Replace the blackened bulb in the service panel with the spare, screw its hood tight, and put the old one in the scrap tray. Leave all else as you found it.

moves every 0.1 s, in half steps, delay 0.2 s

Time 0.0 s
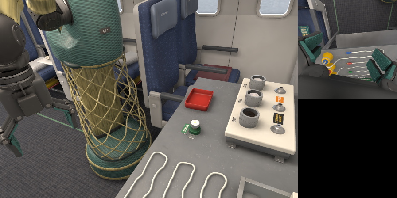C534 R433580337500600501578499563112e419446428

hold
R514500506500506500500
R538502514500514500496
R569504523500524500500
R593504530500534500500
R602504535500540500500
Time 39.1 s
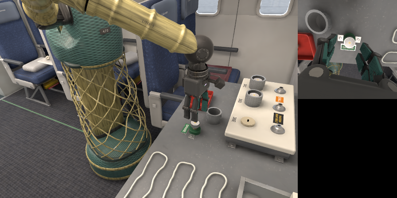C534 R532616394500600501435501424060e427499395

R501498501497500500500
hold
hold
R500512503500500500497
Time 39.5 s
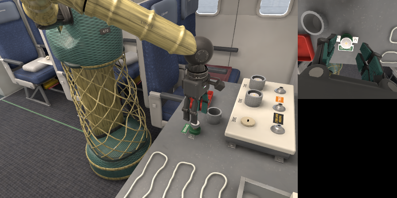C534 R531616393500600500434500425060e427498395

R501524504
R500538506500500500495
R501544504
R500544503e509528495
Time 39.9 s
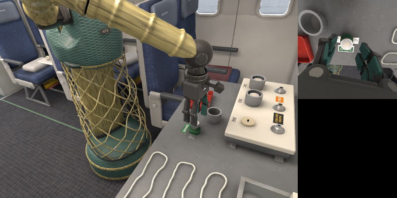C534 R531621394500600500434500425054e429501395

R501538501
R500528500
R500518500
hold
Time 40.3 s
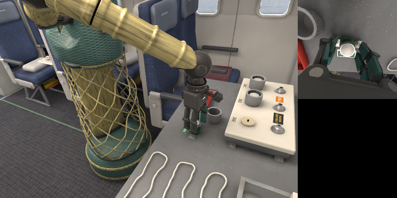C534 R532629394500600500434500425054e431506394

R500502503
R500500503500500500471
hold
hold
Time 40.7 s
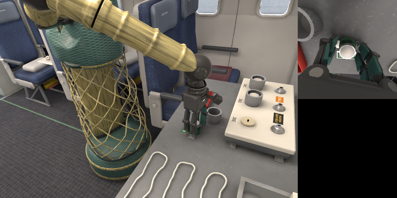C534 R531630394500600500434500425053e431506394

hold
hold
hold
R500498500500500500492
hold
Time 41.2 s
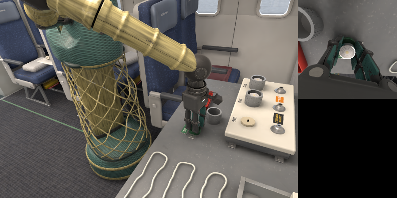C534 R531630394500600500434500425031e431506394

hold
R500500500
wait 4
R500486500
R500468500
R504436499
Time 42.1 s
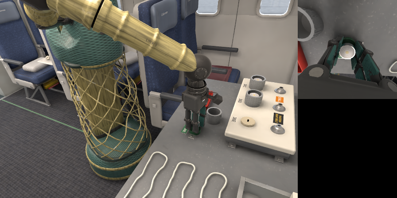C534 R532630394500600500434500425031e431506394

R514412497e487462507
R541412491
R567430486
R587452481
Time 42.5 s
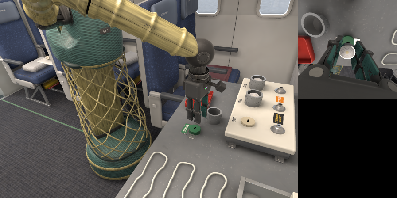C534 R535614393500600500434500425031e430499396

R595466478
R598472478
R597474477499502499500e577544537
R590478478
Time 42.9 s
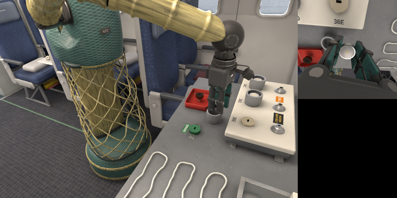C534 R555605389499600500434500425031e444504403

R578484481
R561492486
R544500491
R523504495
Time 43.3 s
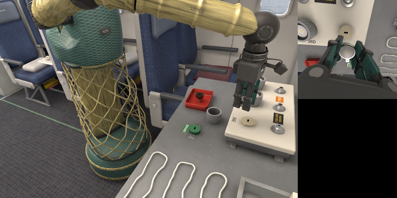C534 R572601385499600501433500425031e459513411

hold
hold
hold
hold
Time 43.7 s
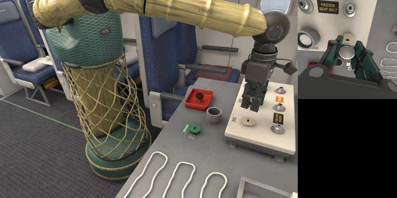C534 R575602384500600500433500425031e462515414

R501516499501500499500
R501530499
R499544499504502499500
R500548500504502496500
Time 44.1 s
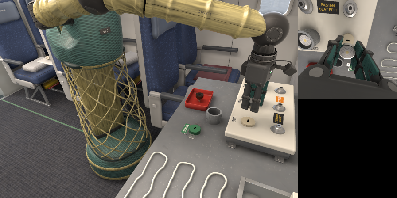C534 R575605384501600500433501425031e462517413

R500540500
R500524500501500499500
R499510501
hold
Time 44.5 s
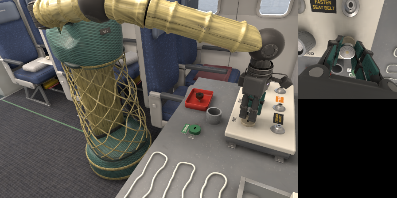C534 R575613384502600503433504426031e462522412

R500498500
hold
hold
R500502500
R500504500
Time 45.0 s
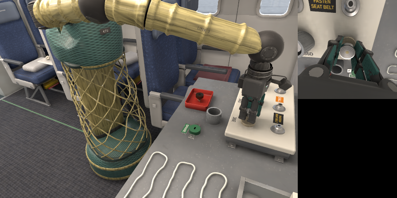C534 R575614384502600503433504426031e462522412

R500508500
R500510500
R500512503
R500512503
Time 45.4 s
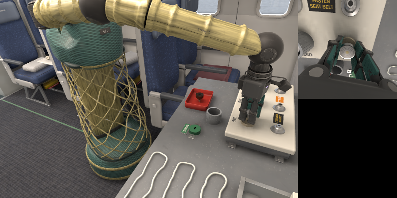C534 R575615384502600503433504426031e462523412

R500510500
R500506500
hold
hold
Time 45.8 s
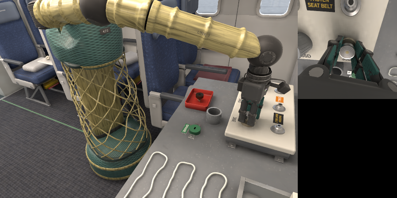C534 R575617384502600503433504426031e463524412

R500502500500500500529e494508494
R500496500e496502496
R500474500499500501500e496484501
R497450506497500503515
R480444525497504503500
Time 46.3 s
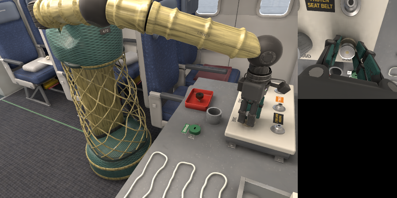C534 R575616384502600503433503426060e462523412

R458458546497510503507
R441492562497514503500
R432522573499514501505e450446476
R435536573501514501500
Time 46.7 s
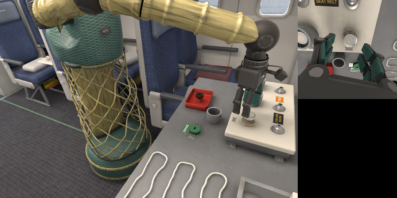C534 R569607390500600500429500429072e455509409

R443532562503512500500
R456524550503510500503
R468518536501508501500
R483510522
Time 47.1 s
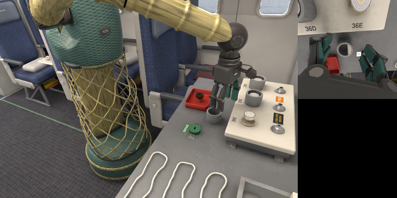C534 R556613404501600500423500436079e447501406

hold
R500500500
hold
R500502500
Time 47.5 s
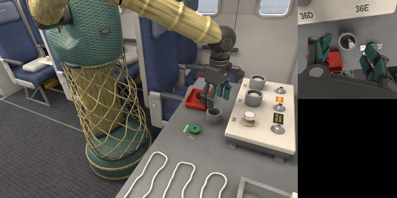C534 R552615408500600500421500439080e447500406

R501514501
R501532501
R500550500e509532495
R500560500e510538493
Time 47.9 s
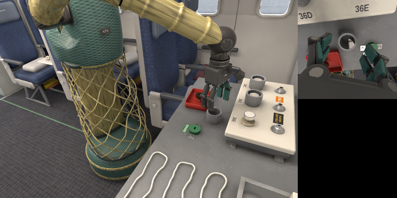C534 R553617408500600500421500438080e448502406

R500560500e513538496
R500552500499500499497
R500540500
R500528500
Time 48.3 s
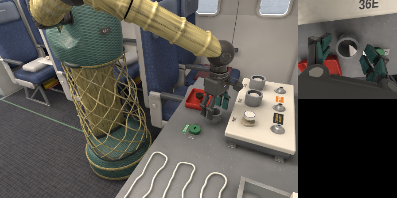C534 R553629408500600500421500439080e450510405

R500516500500500500500
hold
hold
R499498501500500500466
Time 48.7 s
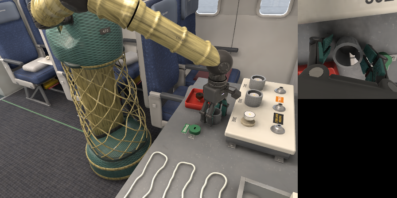C534 R553635408500600500421500439077e451512405

hold
hold
hold
hold
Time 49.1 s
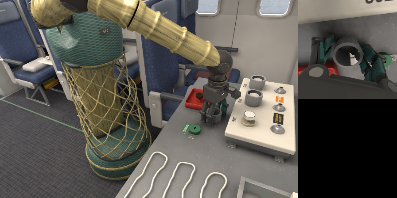C534 R553634408500600500421500439054e451512405

hold
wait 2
R500480500
R500456500
R501424499
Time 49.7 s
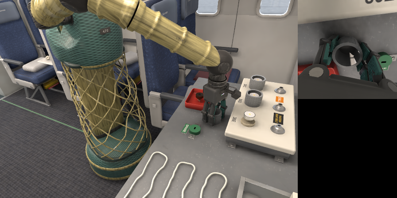C534 R553634408500600500421500439054e451511405

R504402496e479452501
R520396481
R536412463
R555438442
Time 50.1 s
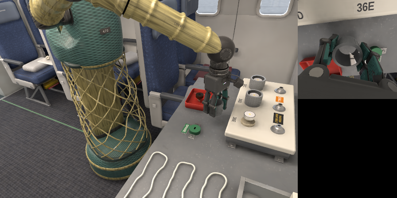C534 R553617407500600500421500439054e447502406

R567462428500498500500
R567478428
R560488435e549554522
R546500450e543554519
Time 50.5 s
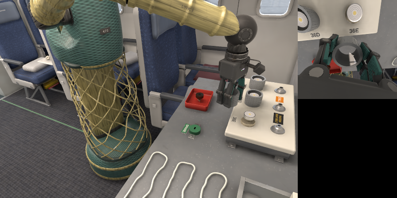C534 R565605394500600501422500438054e455507410

R532508464
R519508482
R506504494
hold
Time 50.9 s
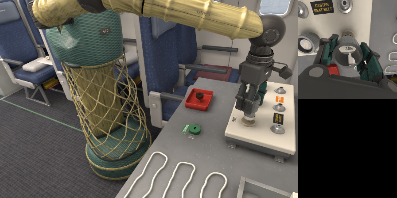C534 R574605384500600501422500438054e462516414

hold
R500514500
R503528500
R501542501
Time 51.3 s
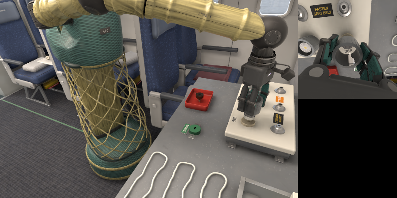C534 R575605384500600500422500438054e462517413

R500544500
R500538500
R500526500
R500518500
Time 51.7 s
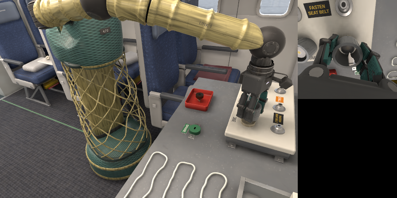C534 R575614384500600500422500438054e464522414

R500512500500506500500
R500504500500544500500
R501504501500584500500e504492507
R501504501500604500500
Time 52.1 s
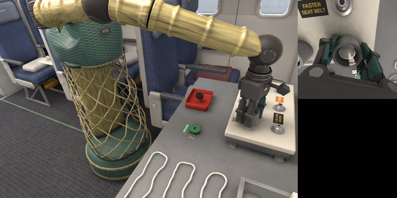C534 R575617384500600500418500442054e464523414

R501504501500608500500
R501504501500608500500e507492510
R501504501501606499500
R501504501501606499500
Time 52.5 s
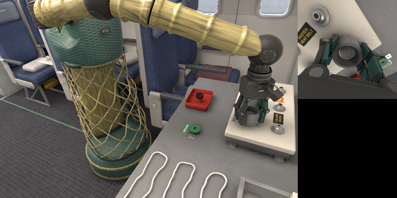C534 R575617384500600500401500514054e466520417

R501504501500608497500
R501504501500608497500
R501504501500608497500
R501504501499608499500e510488513
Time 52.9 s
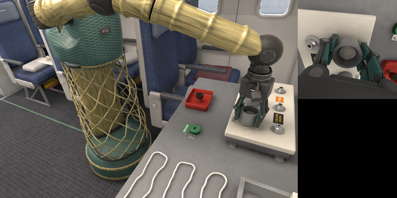C534 R575617384500600500441500580054e468517420

R501504501499610499500
R501504501499612499500
R501504501499612499500
R501504501500612497500
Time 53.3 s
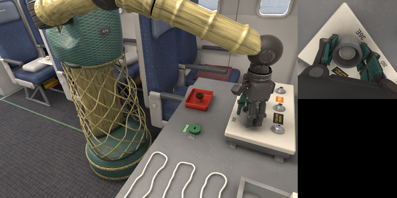C534 R575617384500600500517500599054e471514423

R501504501500612497500
R501504501501612499500e512492519
R503504503501612499500
R503502503500612497500
